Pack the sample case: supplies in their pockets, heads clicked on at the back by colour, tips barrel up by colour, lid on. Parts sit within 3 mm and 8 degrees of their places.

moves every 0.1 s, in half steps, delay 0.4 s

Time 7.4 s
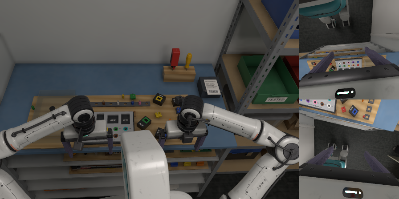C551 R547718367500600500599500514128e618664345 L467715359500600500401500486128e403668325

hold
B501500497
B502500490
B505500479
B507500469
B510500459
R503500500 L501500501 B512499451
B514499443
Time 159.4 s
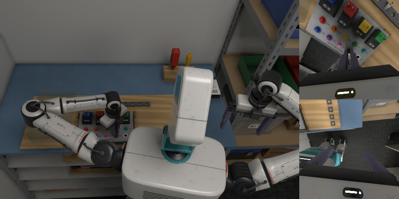C551 R606705385500600500599500484128e665669350 L481779418500600500565500576012e411702392

hold
L501500501500498500510
hold
hold
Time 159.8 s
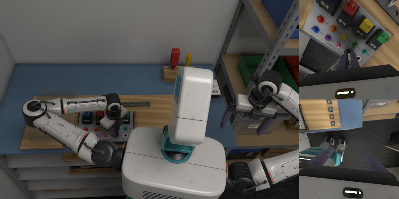C551 R606705385500600500599500484128e665669350 L481781418500600500565500576012e411703392

hold
L500488500
L499466499
L498454507
L501454521
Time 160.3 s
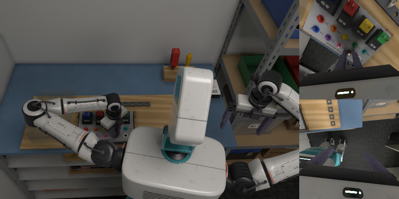C551 R606705385500600500599500484128e665669350 L481781419500600500565500576022e412703392

L501460545500500500506
L499468572
L497476588e524476535
L497482593e527476538
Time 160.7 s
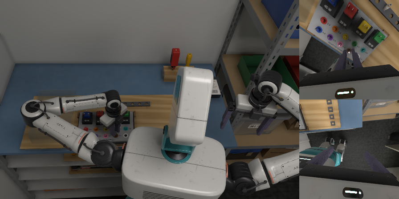C551 R606705385500600500599500484128e665669350 L481775419500600500565500576022e411701391

L498490595e533480541
L500498596
L498506598
L497518596
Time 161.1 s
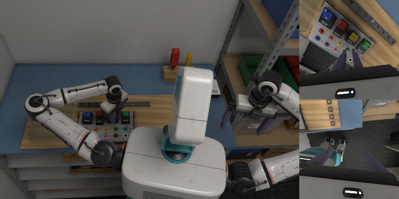C551 R606705385500600500599500484128e665669350 L481768433500600500565500576028e415697397

L497528588
L499536572e536504535
L498536551
L499534525
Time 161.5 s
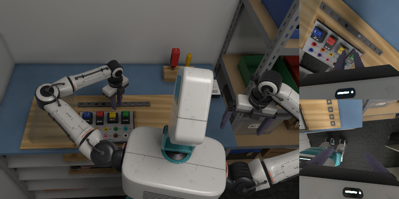C551 R607705385500600500599500484128e665669350 L480767455500600499565501576028e423694407

L498526510
L500514503
L500506500
hold
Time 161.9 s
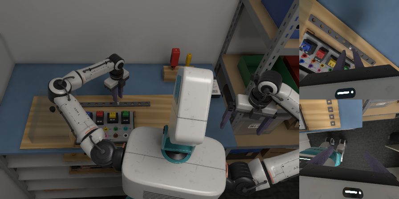C551 R607705385500600500599500484128e665669350 L480773471500600499565501576028e431695415

hold
hold
L500510500
L500520500
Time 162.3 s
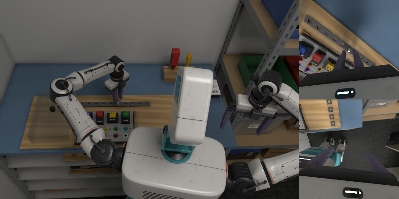C551 R606705385500600500599500484128e665669350 L480777472500600500565500576028e431697416

L500528500
L500530500
L500522500
L500510500
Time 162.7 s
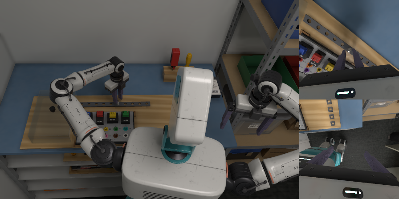C551 R606705385500600500599500484128e665669350 L480779472500600500565500576028e431697416

L501502501
hold
L500500500500502500473
hold
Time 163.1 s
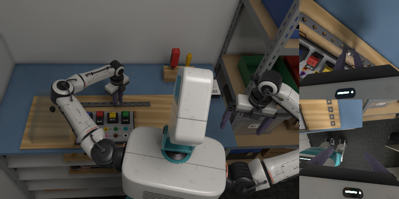C551 R606705385500600500599500484128e665669350 L480784472500600500565500576028e431700417

L500500500500500500500
hold
hold
hold
hold
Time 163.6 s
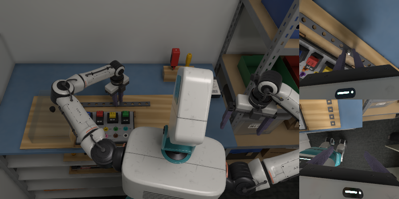C551 R606705385500600500599500484128e665669350 L480784472500600500565500576028e432700417

hold
L500478500
L500456497
L505442485
L508438468e485472481
L513436447e478472474
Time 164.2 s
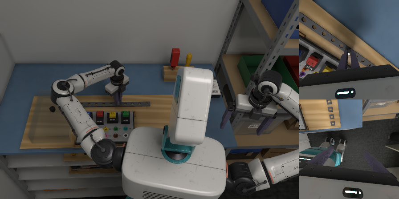C551 R606705385500600500599500484128e665669350 L480784472500600500565500576012e432700417

L518442426e474478469
L521456414e477480470
L523472413
L524490412
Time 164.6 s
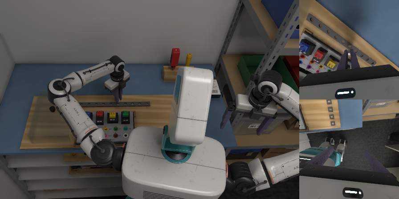C551 R606705385500600500599500484128e665669350 L481771467500600501565499576012e428694412

L524506412
L523520410
L523526413
L523530419e496502496
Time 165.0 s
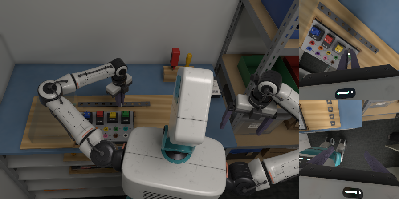C551 R607705385500600500599500484128e665669350 L486762449500600501565499576012e423691406

L519532427
L514532448
L508532471
L503530486
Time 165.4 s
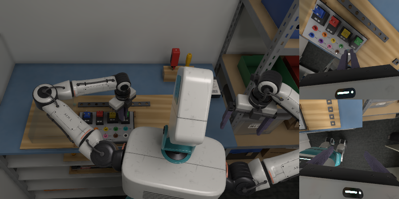C551 R606705385500600500599500484128e665669350 L491766429500600501565499576012e421693404

L502524496
L500514500
L499506501
hold
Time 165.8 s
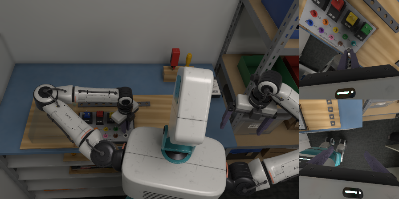C551 R606705385500600500599500484128e665669350 L493773420500600500565500576012e421694405

hold
hold
L501504501
L501508501
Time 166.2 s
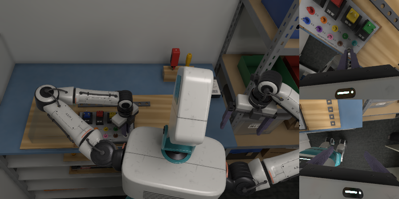C551 R606705385500600500599500484128e665669350 L494776419500600500565500576012e421696405

L500512500
L501514499
L501518499
L500518500
L500512500
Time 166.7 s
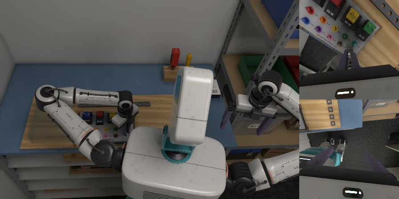C551 R606705385500600500599500484128e665669350 L494777419500600500565500576012e421696405

L499506501
hold
hold
L500502500
